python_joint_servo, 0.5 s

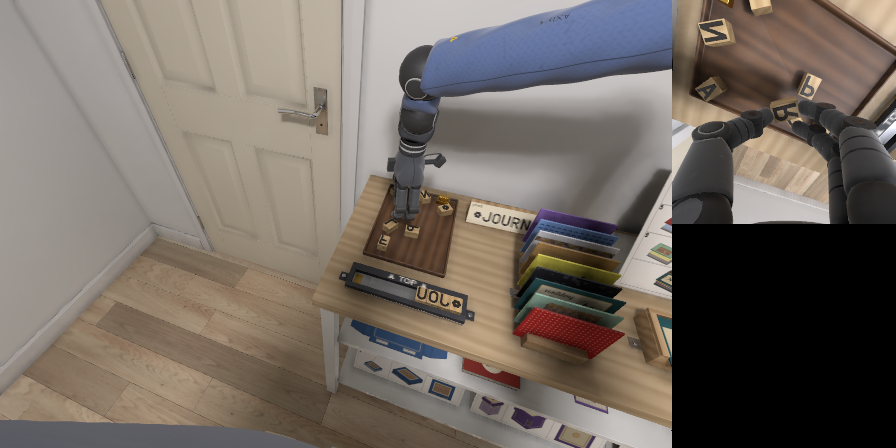R joints 107 4 -118 92 -63 16 -29, 753 139 75, 1 0 -100, -89 -45 -1, 27, tips 0 -25 176, 15 27 178, -15 21 177. Torso joints 669. Base. Camera 130 32 665, 61 29 -73, 43 -90 0
arm.servo_j([1.876, 0.061, -2.054, 1.599, -1.095, 0.279, -0.505])
arm.gripper.move(0.027)
arm.move_thumb(0.000, -0.025, 0.176)
arm.move_index(0.015, 0.027, 0.178)
arm.move_middle(-0.015, 0.021, 0.177)
torso.move(0.669)
base.move(0.000, 0.000, 0.000)

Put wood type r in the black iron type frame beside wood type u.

arm.servo_j([1.868, 0.193, -1.974, 1.963, -1.148, 0.142, 0.050])
arm.gripper.move(0.012)
arm.move_thumb(0.000, -0.021, 0.175)
arm.move_index(0.015, 0.021, 0.176)
arm.move_middle(-0.015, 0.022, 0.177)
